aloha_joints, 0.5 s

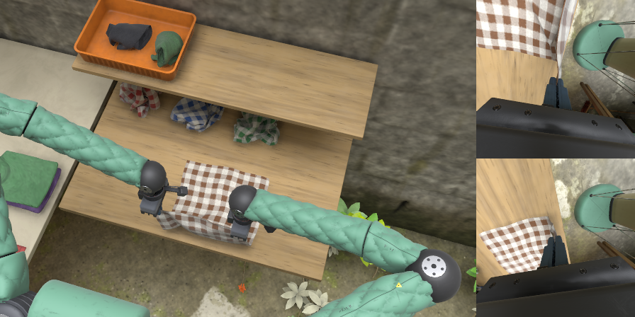R joints 110 52 -117 135 94 -74 170, 529 -181 150, -6 0 -100, -100 0 6, 2. L joints 118 35 -125 133 99 -62 -2, 526 87 150, -6 0 -100, -100 -1 6, 2. Torso joints 648. Base. Camera -19 -317 1705, 45 12 -89, 28 -96 1
[2.054, 0.616, -2.180, 2.318, 1.725, -1.086, -0.033, 0.02, 1.915, 0.900, -2.043, 2.358, 1.634, -1.292, 2.961, 0.02, 0.648, 0.000, 0.000, 0.000]

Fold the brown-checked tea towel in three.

[1.957, 0.586, -2.171, 2.205, 1.884, -1.106, -0.176, 0.00, 1.853, 0.888, -2.068, 2.254, 1.764, -1.316, 2.824, 0.02, 0.647, 0.000, 0.000, 0.000]
